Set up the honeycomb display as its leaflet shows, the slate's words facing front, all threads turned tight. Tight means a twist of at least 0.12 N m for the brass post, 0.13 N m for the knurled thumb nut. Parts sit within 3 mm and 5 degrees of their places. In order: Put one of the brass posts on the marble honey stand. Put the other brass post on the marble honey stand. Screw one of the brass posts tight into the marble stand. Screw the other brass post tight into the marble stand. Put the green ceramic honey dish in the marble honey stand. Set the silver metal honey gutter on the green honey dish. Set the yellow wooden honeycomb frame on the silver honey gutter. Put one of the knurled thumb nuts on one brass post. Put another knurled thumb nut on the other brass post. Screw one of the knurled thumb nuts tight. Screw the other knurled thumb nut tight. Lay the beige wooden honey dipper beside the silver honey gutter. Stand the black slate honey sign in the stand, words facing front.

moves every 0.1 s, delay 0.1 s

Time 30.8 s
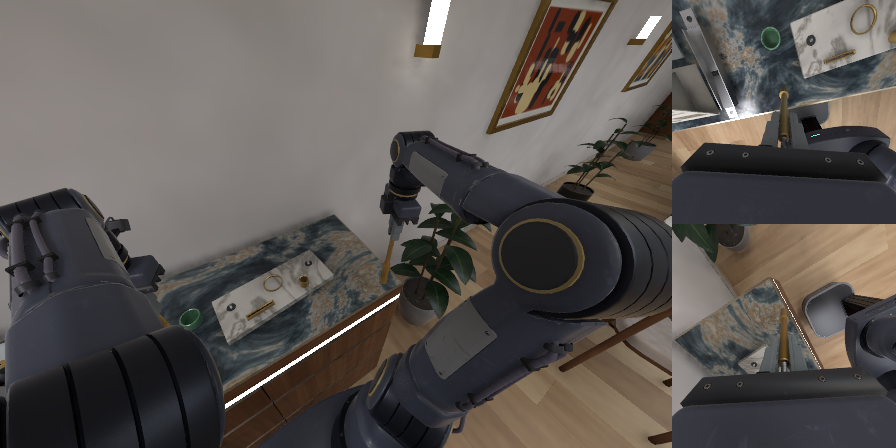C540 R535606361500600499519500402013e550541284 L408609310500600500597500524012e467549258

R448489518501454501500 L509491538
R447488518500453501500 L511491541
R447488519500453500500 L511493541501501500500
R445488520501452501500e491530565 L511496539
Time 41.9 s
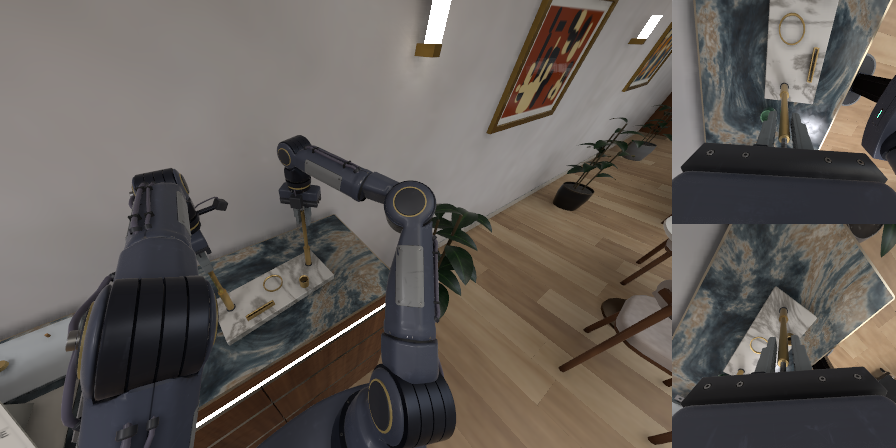C540 R474619389500600500598500479021e536571342 L416619345500600500564500423020e456558276

hold
hold
R500499499500513500500 L500500499500512500500
R500499499500535500500 L500500498500535500500
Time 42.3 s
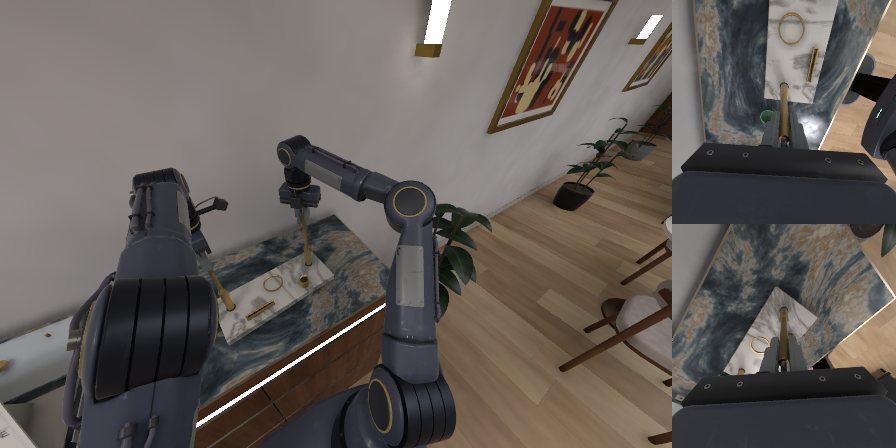C540 R474619389500600500598500479013e536571342 L416619345500600500564500423012e456558277

R500499498500551500500 L499500498500551500500e489495496
R501499498500557500500 L499500499500557500500
R501499498500558500500 L500500499500557500500
R501499498500559500500e497495497 L500500498500557500500
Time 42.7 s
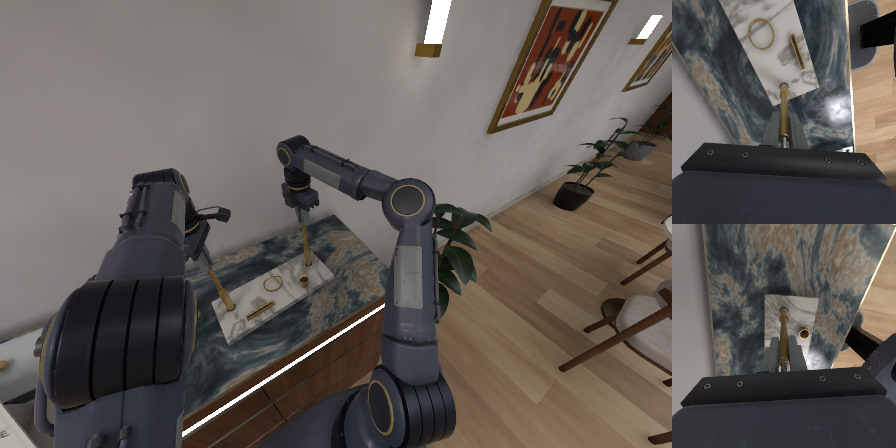C540 R473619389500600500566500425013e535568340 L416619345500600500506500400012e452556274

R501499498500558500500 L499500498500557500500
R501499498500558500500 L500500498500558500500e486498497
R501499498500557500500 L500500498500557500500
R501499498500557500500 L500500498500557500500
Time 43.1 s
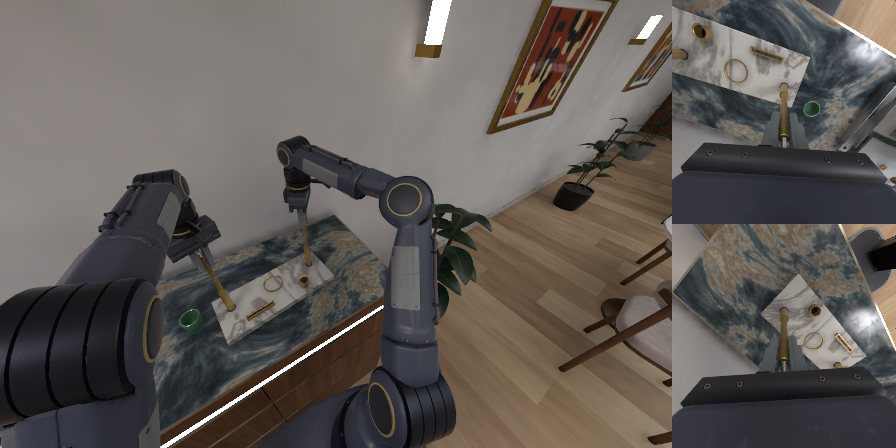C540 R474619389500600500486500401013e533566338 L416619345500600500429500430012e446553272

R501499498500557500500 L499500498499557500500
R501499497500558500500 L499500498499558500500
R501499497500558500500e497495496 L499500498500556500500e488500499
R501499497501558500500 L499500498500556500500
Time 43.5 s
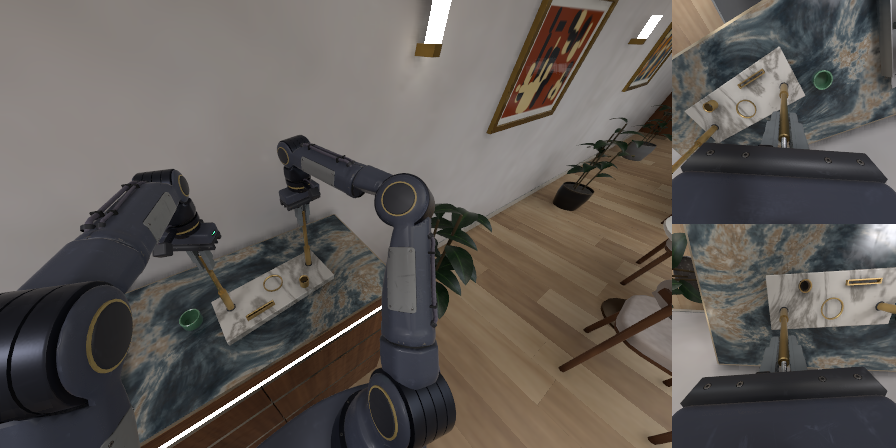C540 R474619389500600500417500445013e531563336 L416619345500600500400500506012e439552269

R501499497501558500500 L499500498500557501500
R501499497500556500500 L499500498500556501500
R500499497500558500500 L499500498500558501500
R500499497500558500500 L499500498500558501500
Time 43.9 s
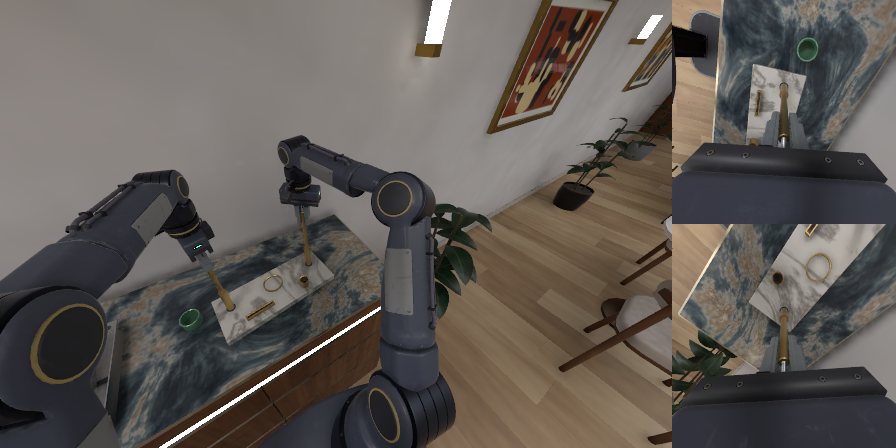C540 R474619389500600500403500525013e529561333 L416619345500600500437500578012e434552268

R500499497500558500500e495497497 L499500498500558501500e490502501
R500499497500557500500 L499500499500556501500
R500499497500558500500 L499500499500557501500
R500499497500557499500 L499500498500557501500
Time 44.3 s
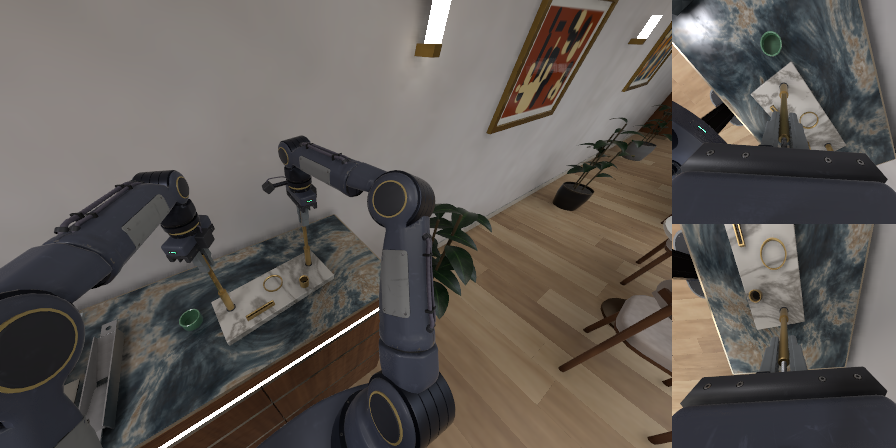C540 R474620389499600500456500590013e527559331 L416619345500600500517500598012e428552267

R500499498500557500500 L499500498500557501500
R500499498500557500500 L499500499500557500500
R499499498500545499500e494500499 L499500499500544500500
R500499498500522499500 L499500499500521500500
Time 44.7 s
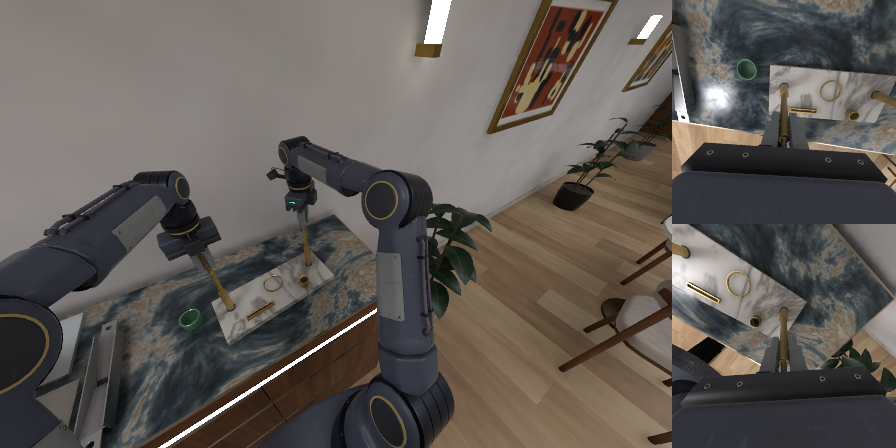C540 R474620389499600500528500596013e524556328 L416619345500600500579500561012e423553267

R500499498
hold
L499500499500500500500
hold
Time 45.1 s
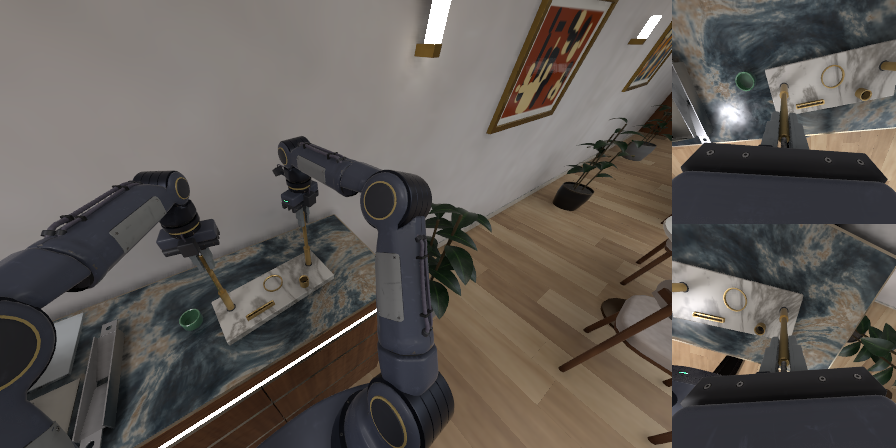C540 R474620389500600500555500583013e524557328 L416619345500600500594500535012e421554267

hold
R500499498500500500510 L499500499500499500510
R500499498500500500508 L499500499500499500508
hold
hold
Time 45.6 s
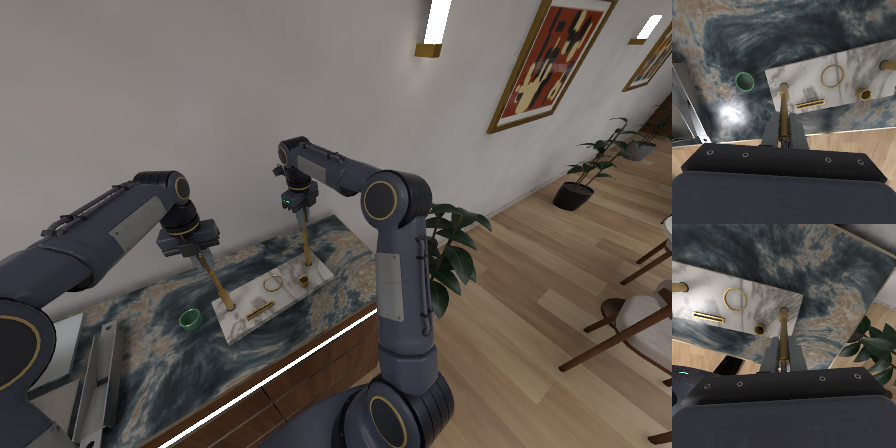C540 R474620389500600500555500583017e524557328 L416619345500600500594500535012e421554267

L501499498
hold
R500499499500487500500 L501499498501487500500
R500499499500465500500 L501499499501465500500e511498502
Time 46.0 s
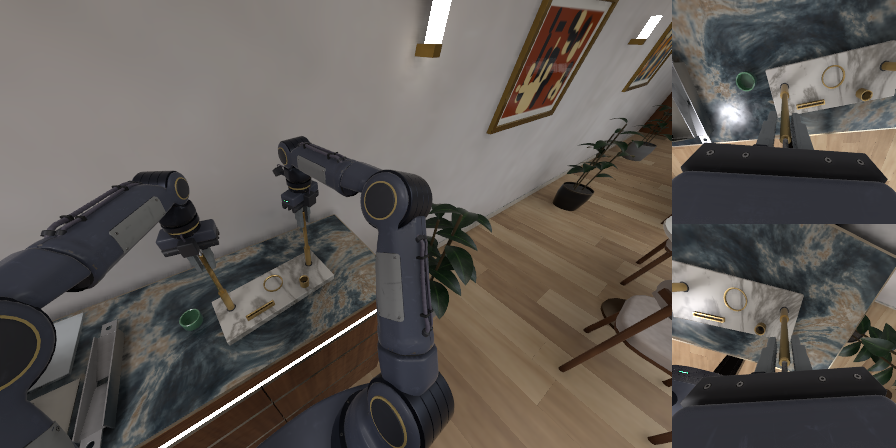C540 R474620389500600500555500583021e524556328 L416620345500600500594500535020e421554267

R500499499500448500500 L501499499500449500500
R501500499500444500500 L501499499500445500500
R500500498500442500500 L500499498500443500500
R501499498500443500500 L500500498500443500500
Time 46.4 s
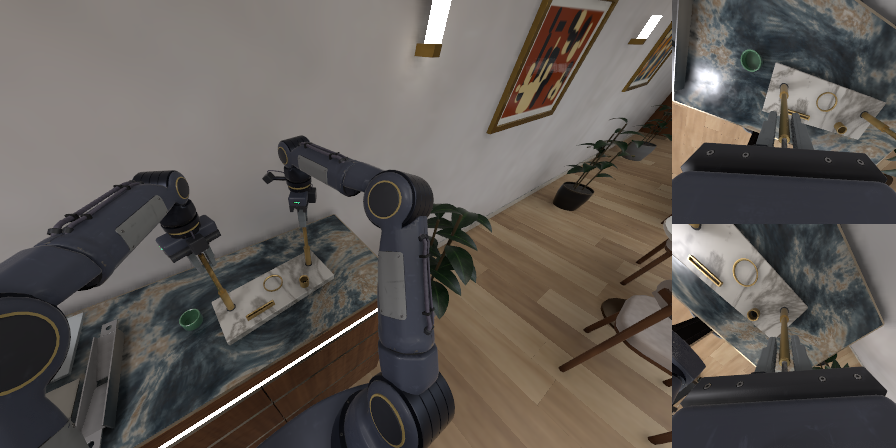C540 R474619389500600500493500600021e526558330 L416619345500600500554500584020e426553267

R500499498500443500500 L500500499500444500500
R500499499501443500500e506507509 L500499499500444500500e515500505
R500499499501442500500 L500499499500444500500
R501499499500442500500 L500499498500443500500
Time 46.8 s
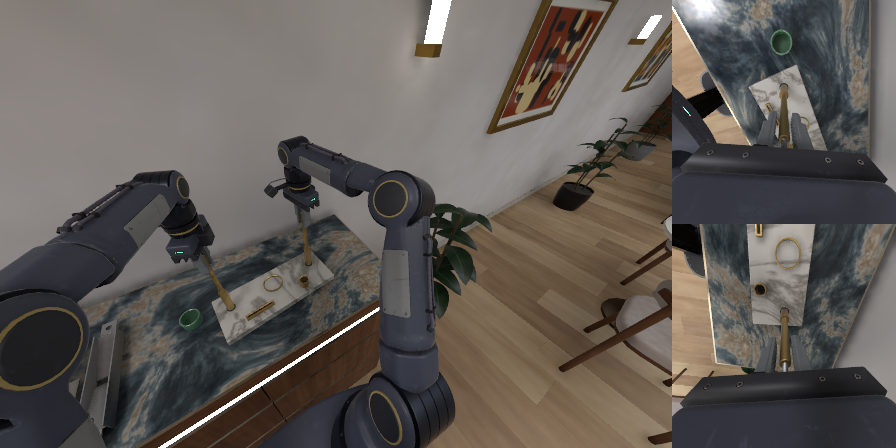C540 R474619389500600500421500561021e529560332 L416619345500600500474500596020e431552268

R500499498500443499500 L500499498500443500500
R499499499500442500500 L500500498500442500500
R500500499500442500500 L500500499500443500500
R500500499500443500500e505508508 L500499499500445500500e515503507
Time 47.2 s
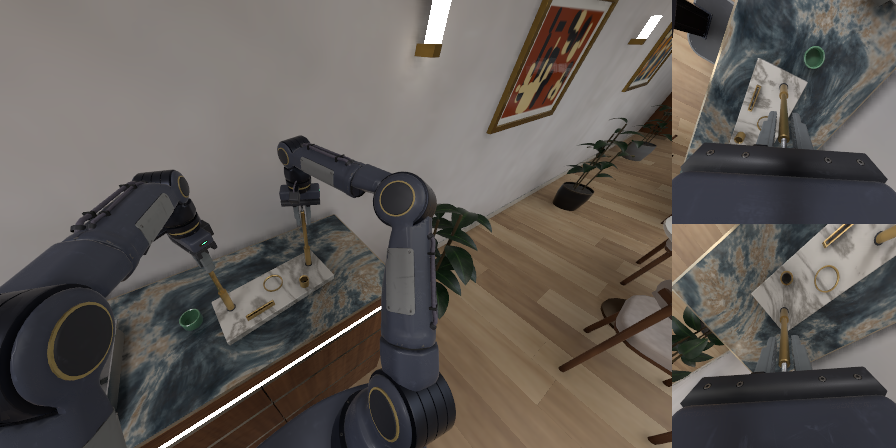C540 R474619389500600500402500480021e531562334 L416619345500600500410500544020e437552269

R500499498500443500500 L500499498500444500500
R500499498500443500500 L500499498500443500500
R500499498501443500500 L500500498500444500500
R500499499501443500500e504509508 L499500499500444500500e515505507
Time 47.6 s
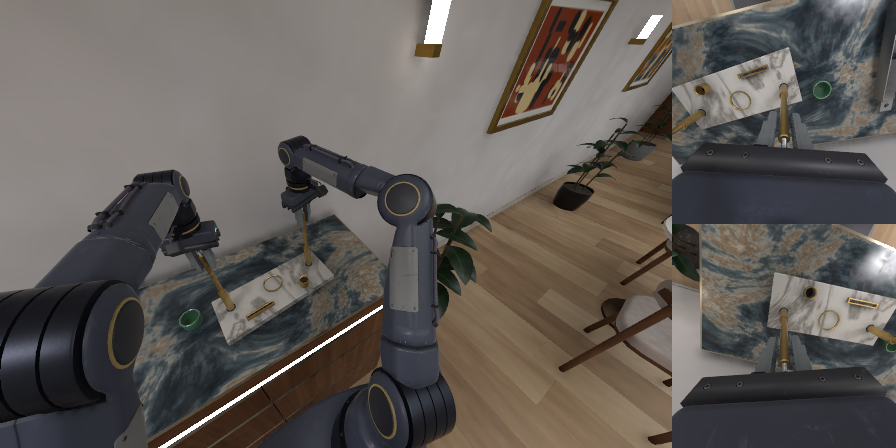C540 R474620389500600500450500414021e533564337 L416620344500600500407500463020e443553271

R500499498500442499500 L500500499500443500500
R500500499500442499500 L500499499501443500500
R499499498500442500500 L500499498501443500500
R500499498500442500500 L500499498500443500500e514508508
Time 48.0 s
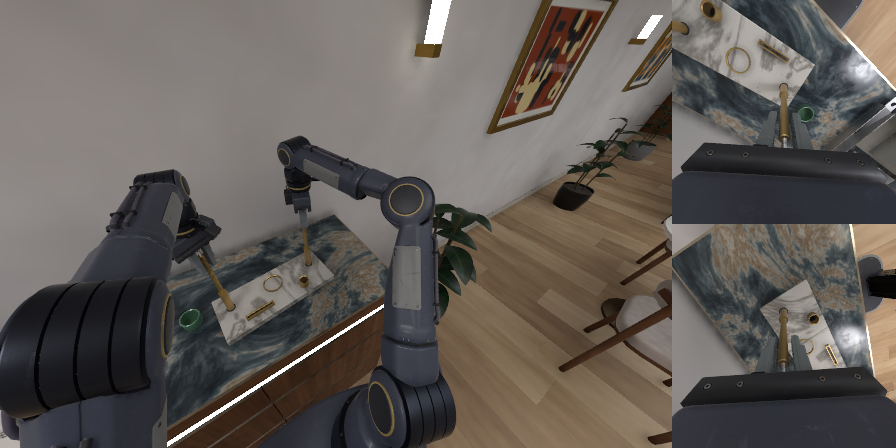C540 R474620389500600500531500405021e534567339 L416620345500600500465500406020e449555273

R500499498500443500500 L500500498500444500500
R500499499500442500500e503511508 L500500499500444500500
R500499499500456500500 L499499498500457500500
R500499499500478500500 L499499498500478500500
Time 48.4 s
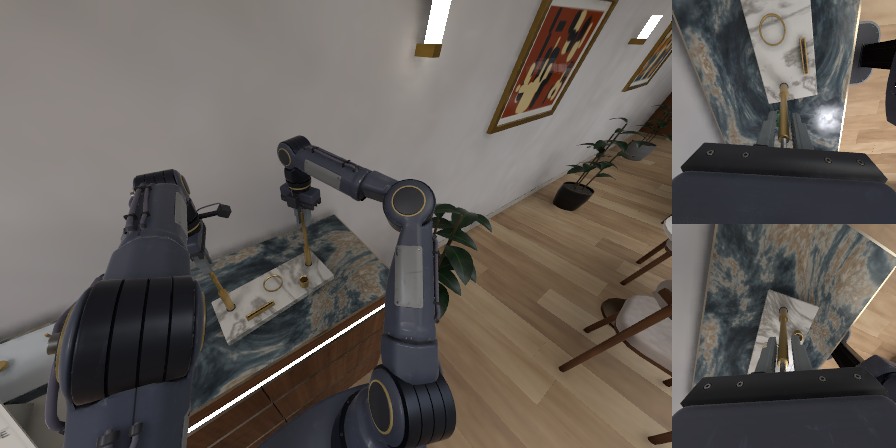C540 R474620389500600500592500461021e536571342 L416620345500600500546500411020e455557276

R499499498 L500499498
hold
hold
R500499498500500500486 L500499499500500500486
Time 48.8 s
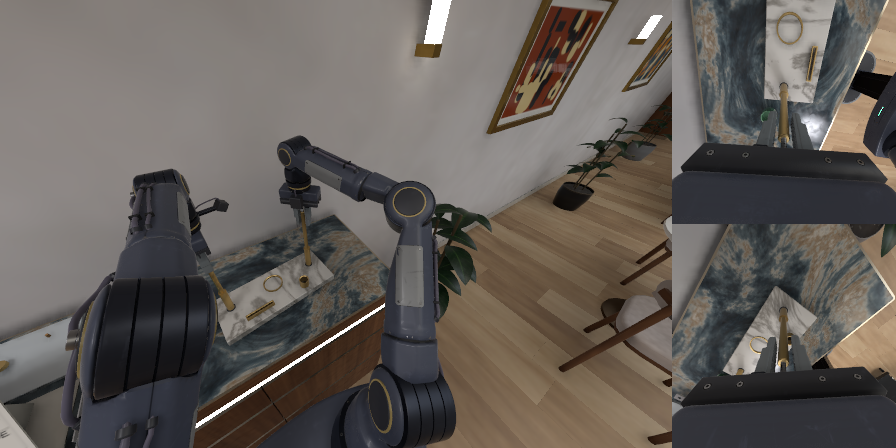C540 R474620389500600500598500480021e536572343 L416620345500600500562500422020e456558277

hold
hold
R500499499 L499500498
hold
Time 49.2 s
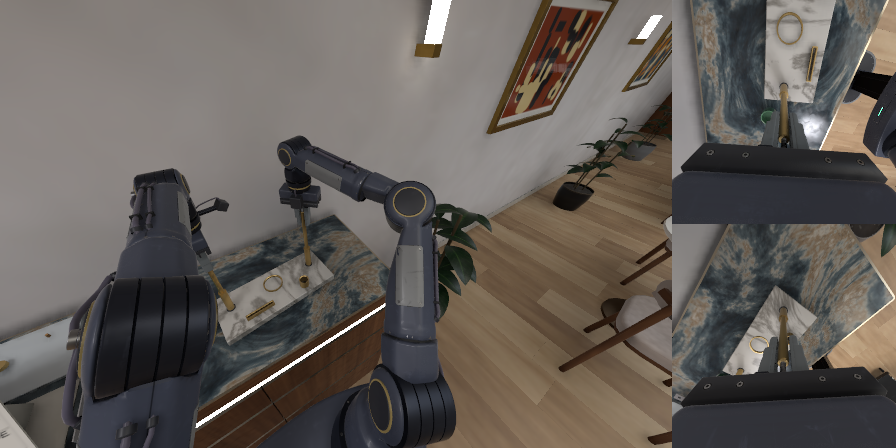C540 R474620389500600500598500480013e536572343 L416620345500600500562500422013e456558277

hold
R501499499501513500500 L499500498500512500500
R501499499501535500500 L499500498500535500500e493497497
R501499499500551500500 L499500498500551500500
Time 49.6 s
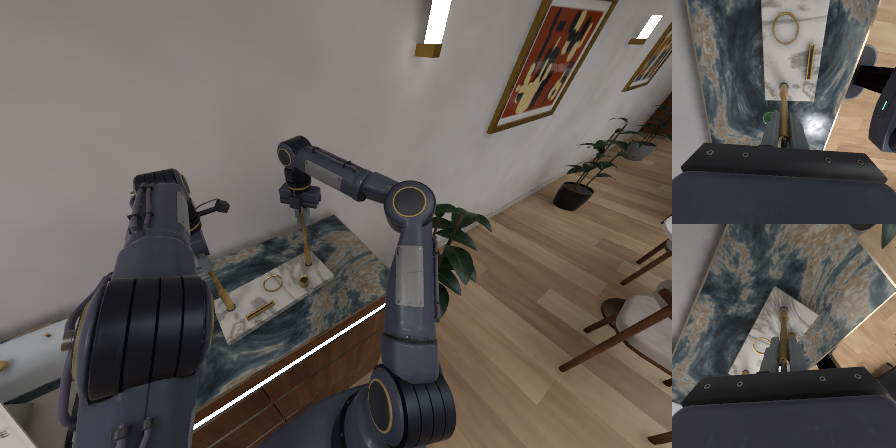C540 R474620389500600500594500467012e536571342 L416620345500600500551500414012e455558276

R501499499500557500500 L499500498500555500500
R501499498500559500500e496494495 L499500498500557500500
R501499498500559500500 L499500498500557500500
R501499498500560500500 L499500498500557500500e486497497
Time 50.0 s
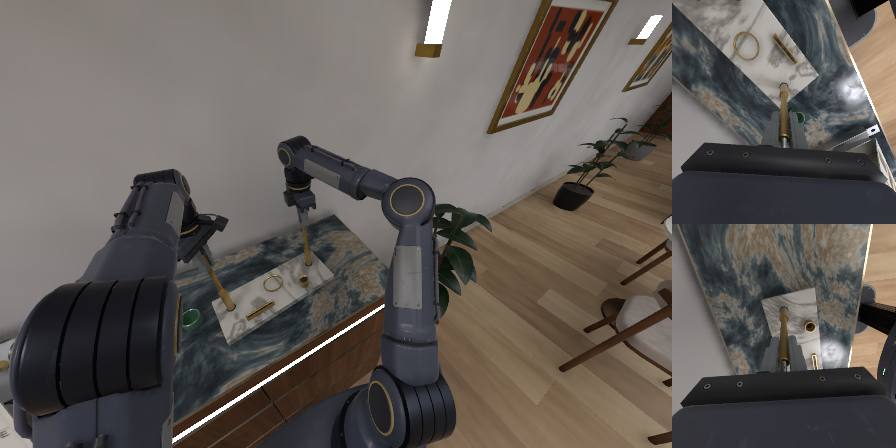C540 R473620389500600500540500409012e535568340 L416619345500600500472500404012e450555273

R501499498500559500500 L499500498500557500500
R501499498500559500500 L499500498500557500500
R501499498500558500500e496495497 L499500498500557500500
R501499497500558500500 L499500498499556500500
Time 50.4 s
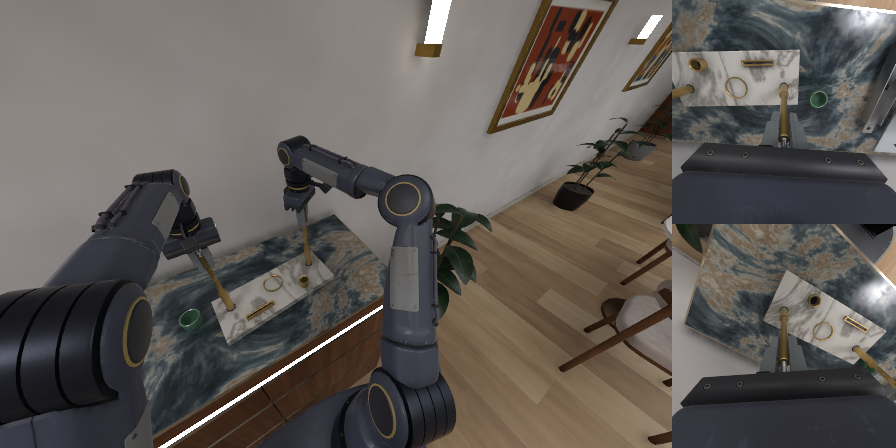C540 R473620389500600500457500410012e533565337 L416619345500600500410500456012e444553271

R501499497500559500500 L499500498499556500500
R501499497500559500500 L499500498500558500500e488501499
R501499497500558500500 L499500498499557500500
R501499497500558500500 L500500498499556501500
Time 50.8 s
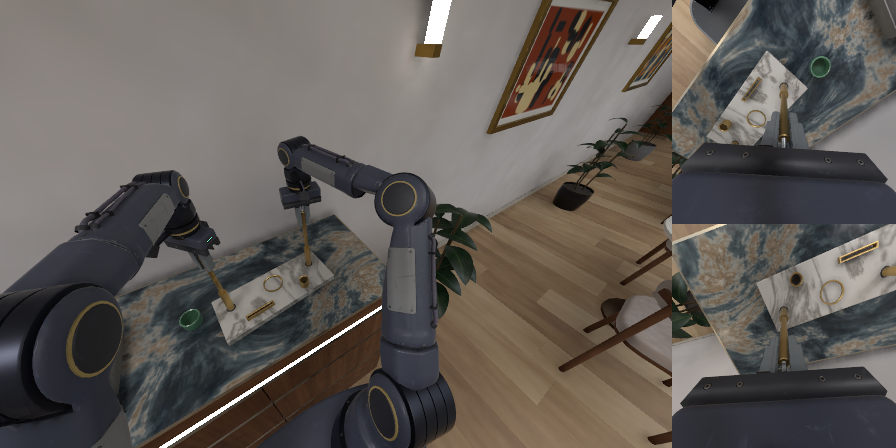C540 R474620389500600500404500472012e531562335 L416620345500600500408500538012e438552269

R501499497500558500500 L499500498500556500500
R501499497500558500500e495497497 L499500498500556500500
R500499497500558500500 L500500498500556501500
R500499497500558500500 L500500498500556501500
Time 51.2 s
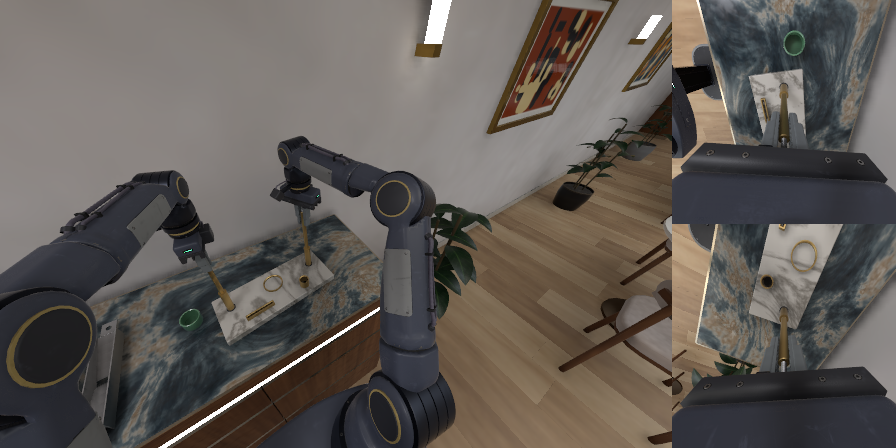C540 R474620389500600500416500554012e529560333 L416620345500600500465500594012e432552268

R500499497500559500500 L499500498500558501500
R500499497500558500500 L500500498500557501500e491503501
R500499497500558500500 L500500498500557501500
R500499498500559500500 L500500498500557501500
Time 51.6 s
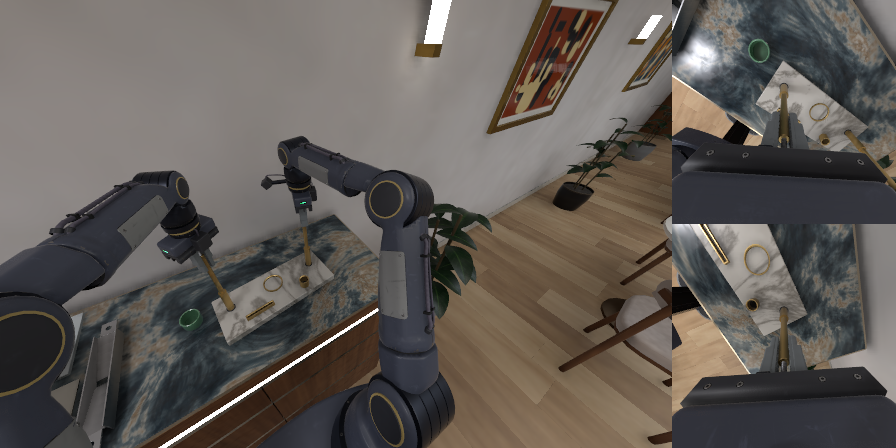C540 R474620389500600500484500599012e526558330 L416620345500600500546500589012e427552267

R500499498500560500500e494498497 L499500498500557500500
R500499498500545500500 L499500498500544500500
R500499498500522500500 L500500498500522500500
L500500498500506500500
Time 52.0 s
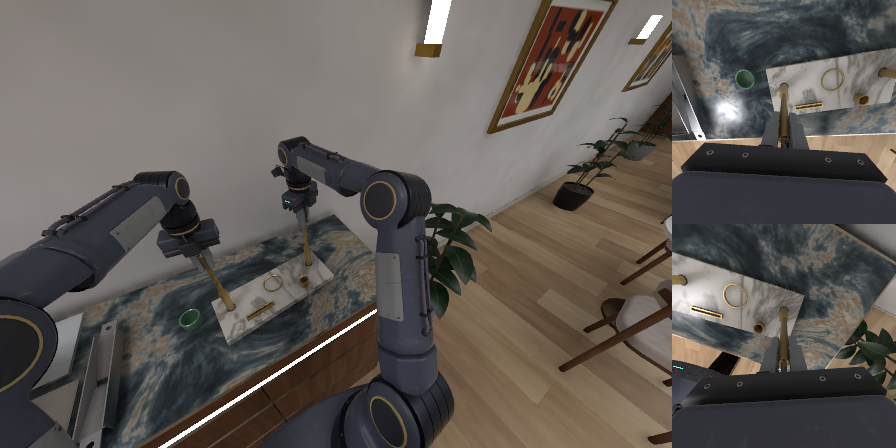C540 R474620389500600500550500586012e524557328 L416620345500600500591500541012e422553266

R500499498500501500500
hold
hold
R500499498500500500510 L499500498500500500510
R500499498500500500508 L499500498500500500508
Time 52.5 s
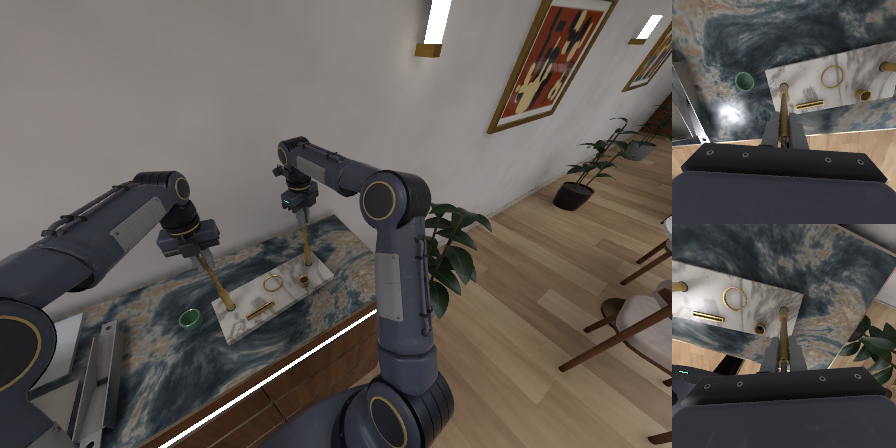C540 R474620389500600500555500583012e524557328 L416620345500600500593500536012e422554266

hold
hold
hold
L501499499
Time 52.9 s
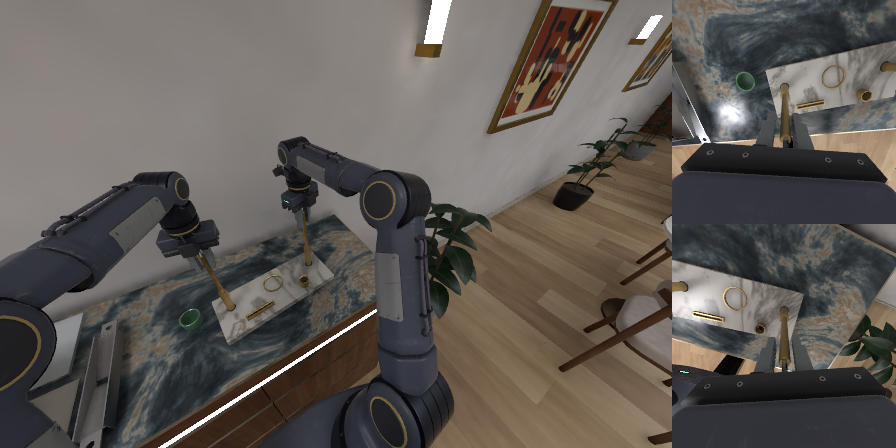C540 R474620389500600500555500583020e524557328 L416620345500600500593500536020e422554267

R500499499500487500500 L501499499500488500500
R500499499500465500500 L501499499500466500500
R500500499500448500500 L500499499501449500500
R501500499500444500500 L500499499501444500500e514497503
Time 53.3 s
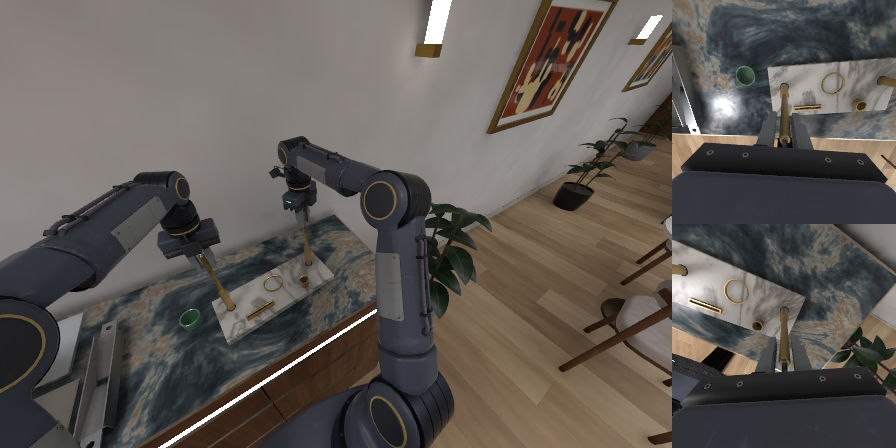C540 R474620389500600500534500594020e524557329 L416620345500600500583500556020e423553267

R501499498500443500500 L500499498500444500500
R500499498500443500500e507506508 L501499499500445500500
R500499499500443500500 L500500499500444500500
R500499499500443500500 L500500499500444500500
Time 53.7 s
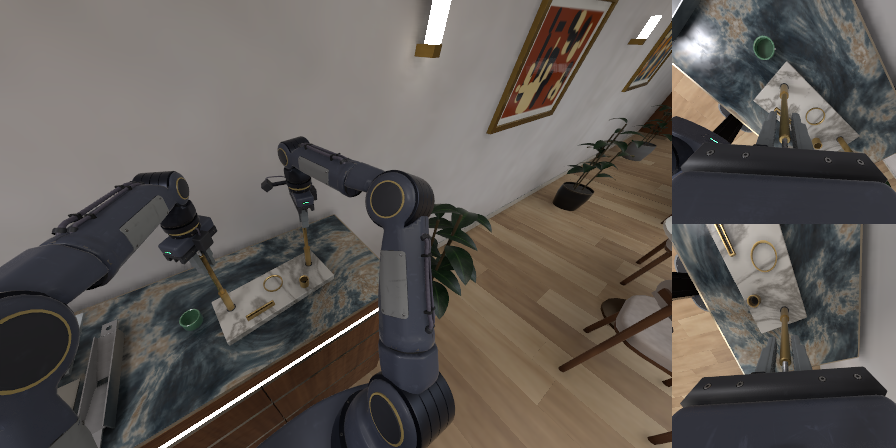C540 R474620389500600500453500588020e527559331 L416620345500600500515500599020e428552267

R500499499500443500500 L500500498500444500500
R500499498500443500500 L500499498500443500500
R500499498500443500500 L500499498500443500500e516502506
R500499498500442500500 L501499499500443500500
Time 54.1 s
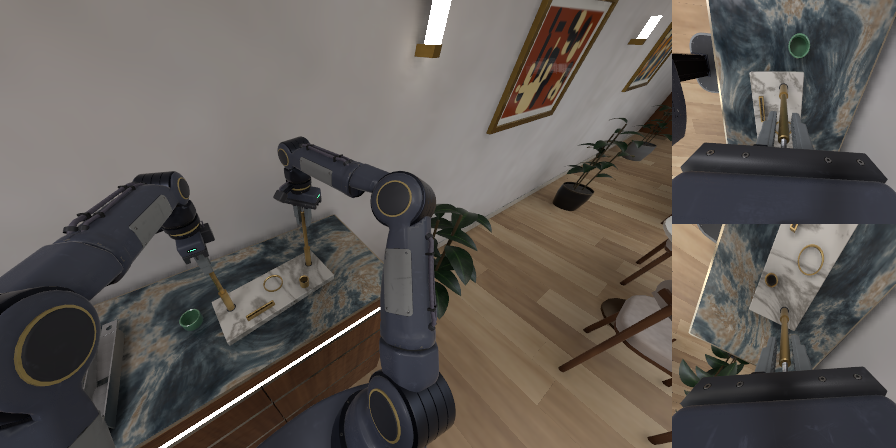C540 R474620389500600500403500524020e530561333 L416620345500600500437500578020e433552268

R500500499500444500500e505509509 L501499499500445500500
R500500499500442500500 L500499498500443500500
R500500499500443500500 L499500498500444500500
R500499498500443500500 L500500498500444500500
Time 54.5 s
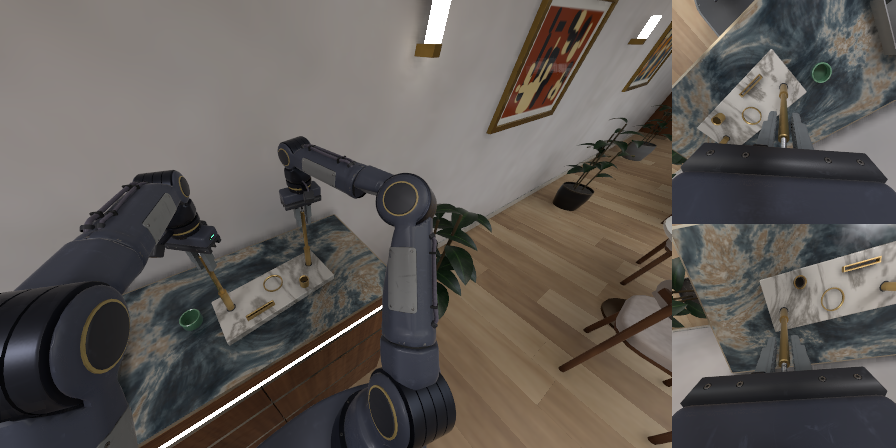C540 R474620389500600500418500443020e532563336 L416620345500600500400500505020e440552270

R500499498500444500500 L500499499500445500500e515505507
R500499499501442500500 L500499499500443500500
R500499499501442500500e504510509 L500500499501443500500
R500499498500442499500 L499500498501443500500
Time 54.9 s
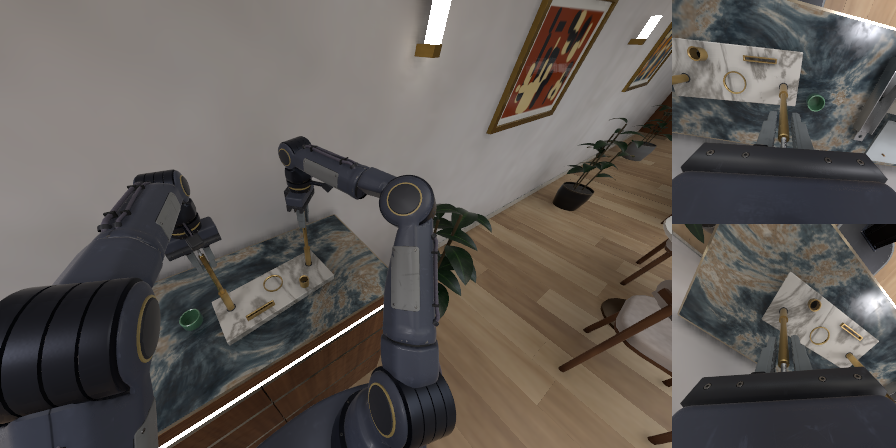C540 R474620389499600500488500401020e534566338 L416620345500600500429500430020e446554272

R500499498500443499500 L500499498500444500500
R500499499500444500500 L500499498500444500500
R500499499500443500500 L500500498500443500500e515509509
R500499498500442500500 L500500498500443500500
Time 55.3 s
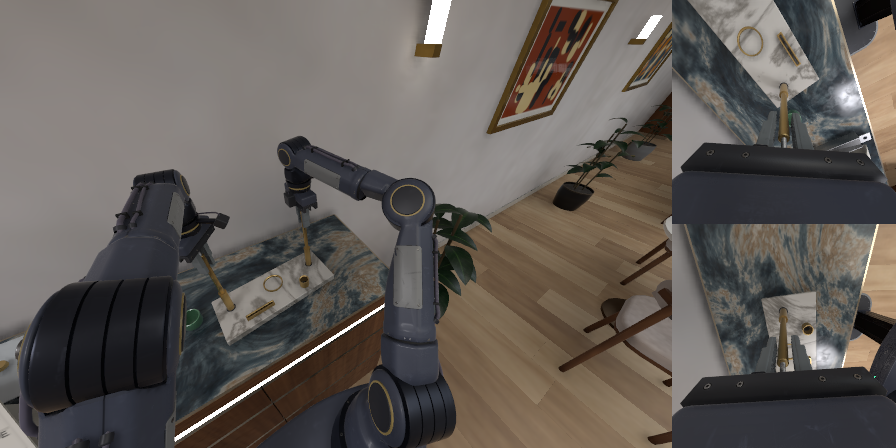C540 R474620389500600500566500425020e535569341 L416620345500600500504500400020e451556274

R500499498500455500500 L500499499500457500500
R499499498500478500500 L499499499501479500500
hold
hold
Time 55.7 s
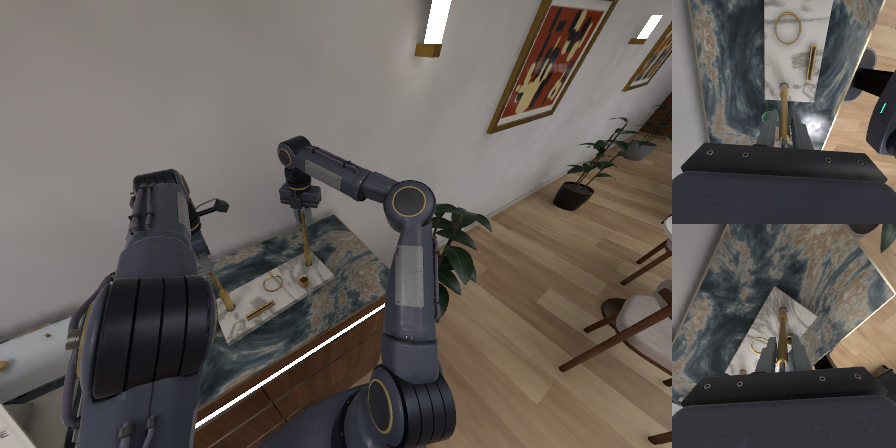C540 R474620389500600500597500476020e536571342 L416620345500600500560500420020e456558276

L500499498
R500499499501500500486 L500499498500500500486
hold
hold
hold
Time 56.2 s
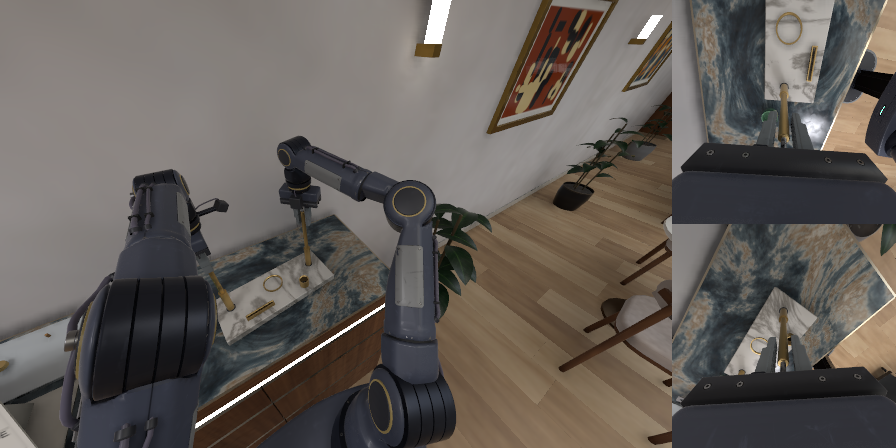C540 R474620389500600500598500478020e536571342 L416620345500600500561500421020e456558276

hold
hold
R501499498500513500500e500502502 L500500499500513500500
R501499498500535500500 L500500499500535500500
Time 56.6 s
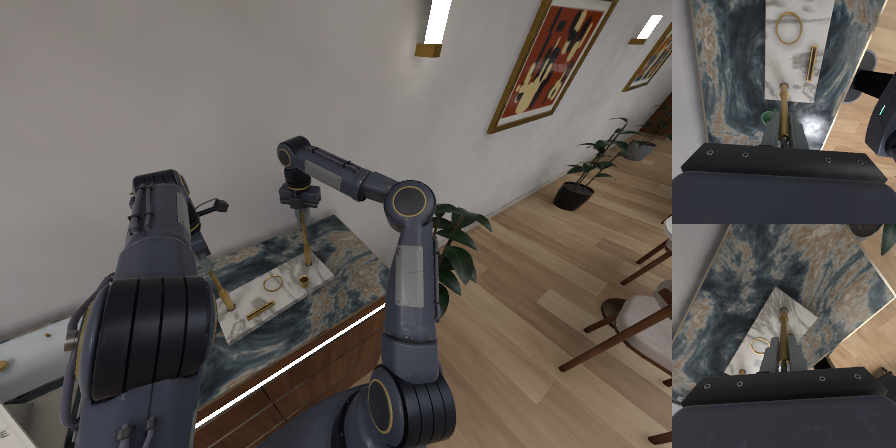C540 R474620389500600500598500478012e536571342 L416620345500600500561500421012e456558276

R501499498500551500500 L500500498500550500500
R500499498500558500500 L500500498500556500500e487496496
R500500498500558500500 L500500498500556500500
R501500498500558500500 L500500498500556500500
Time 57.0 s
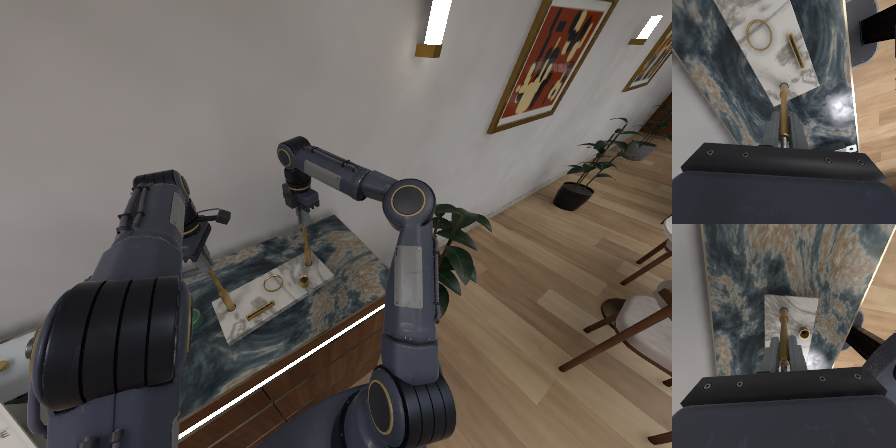C540 R474620389500600500565500424012e535569341 L416620345500600500502500400012e452556274

R501499498500558501500e497495496 L500500498500557500500
R501499498500558500500 L500500498500557500500
R501499498500559500500 L500500498500557500500
R501499498500557500500 L500500498500556500500e488498498
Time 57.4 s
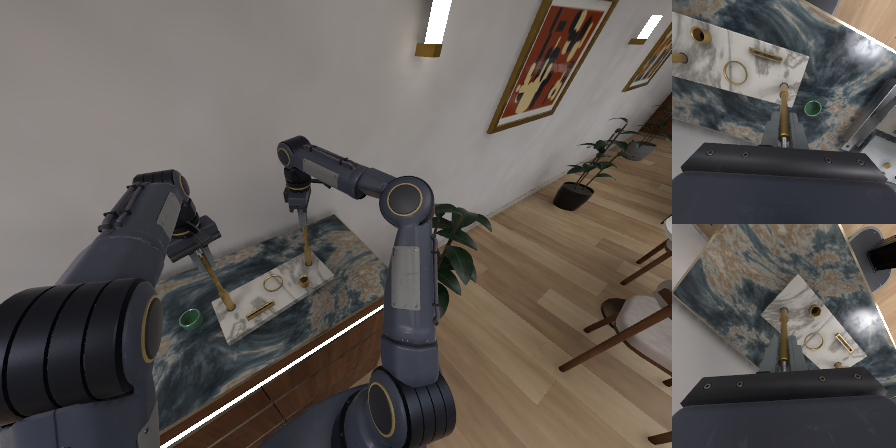C540 R474620389500600500485500401012e534566338 L416620345500600500427500432012e445553271

R501499498500558500500 L500500498500557500500
R501499498501557500500 L500500498500556500500
R501499498501558500500e496496496 L499500498500556500500
R501499498501558500500 L499500498500555500500
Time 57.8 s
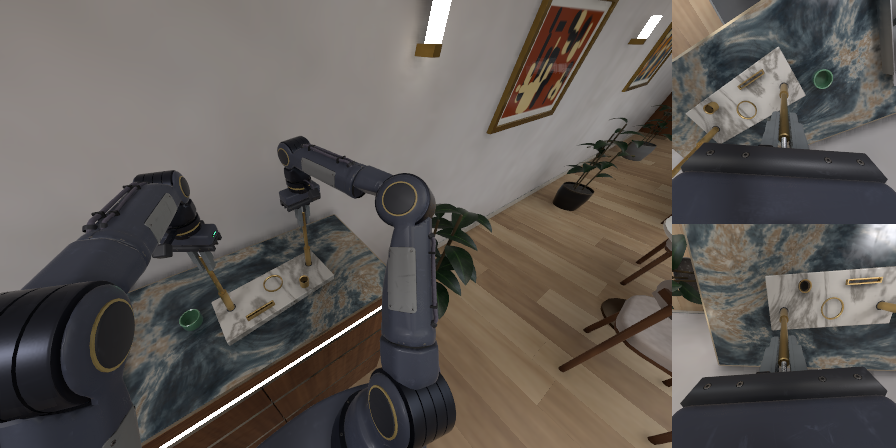C540 R474620389500600500416500446012e531563335 L416620345500600500400500509012e439552269

R501499498501558500500 L499500498500556500500
R501500498501557500500 L499500498500556500500
R501500498501557500500 L499500498500556501500e489501500
R501500498500558500500 L499500498500556501500
